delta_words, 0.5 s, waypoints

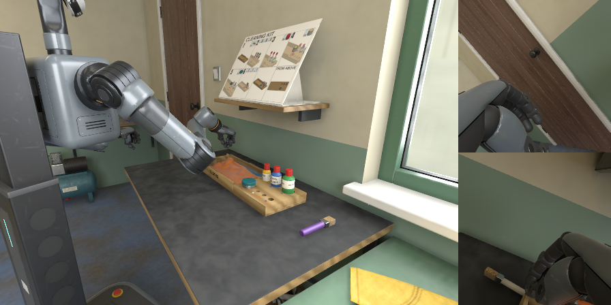R -19 318 1182, 1 94 33, 89 -16 44, 0, tips 17 44 123, 24 54 124, 6 50 124, -13 40 64. L -493 323 1233, 12 86 49, -21 50 -84, 25, tips 17 -26 123, 25 -67 124, 6 -67 124, -14 -67 121. Camera 417, 0 29 96, 100 1 0

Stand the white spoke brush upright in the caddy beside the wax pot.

R right 5 down 35 away 77 tipnear 13 cw 2 tipright 2 open 28t500480501i501515501m500519501r500500502 L away 1 tipaway 0 close 1t500500500i501499500m500500500r500500500
